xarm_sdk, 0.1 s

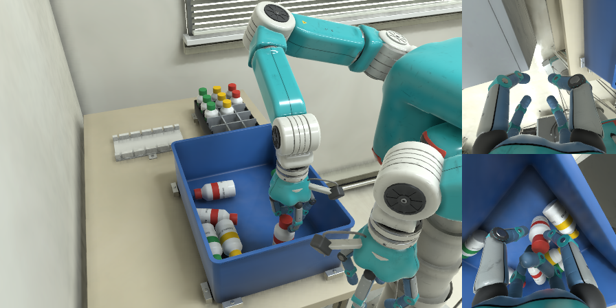R 448 -115 112, -1 1 -100, 98 -17 -1, 1, tips 0 -31 123, 19 0 127, 0 -17 79, -18 0 127. L 482 123 200, -1 1 -100, 27 -96 -1, 43, tips 0 28 123, 28 0 123, 0 -28 123, -28 0 123. Base. Camera 818 296 693, -40 -69 -60, -86 50 -1
right.set_servo_cartesian([447.8, -115.1, 112.4, -179.4, -0.2, 80.0])
right.set_gripper_position(6)
right.move_thumb(0.0, -31.3, 123.3)
right.move_index(18.8, 0.0, 126.9)
right.move_middle(0.0, -17.0, 79.4)
right.move_ring(-18.1, 0.0, 126.5)
left.set_servo_cartesian([482.3, 123.0, 200.2, -179.3, 0.6, 15.7])
left.set_gripper_position(288)
left.move_thumb(0.0, 28.1, 123.0)
left.move_index(27.8, 0.0, 123.1)
left.move_middle(0.0, -28.0, 123.3)
left.move_ring(-28.1, 0.0, 123.0)
base.move(0.0, 0.0, 0.0)

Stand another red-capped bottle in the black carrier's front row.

right.set_servo_cartesian([450.7, -115.8, 118.0, -180.1, -0.2, 79.9])
right.move_index(11.4, 0.0, 124.4)
right.move_middle(0.0, -16.9, 79.4)
right.move_ring(-10.8, 0.0, 124.0)
left.set_servo_cartesian([482.2, 122.9, 200.2, -179.3, 0.6, 15.7])
left.set_gripper_position(285)
left.move_thumb(0.0, 27.9, 123.0)
left.move_index(28.1, 0.0, 123.0)
left.move_middle(0.0, -28.1, 123.3)
left.move_ring(-28.0, 0.0, 123.1)
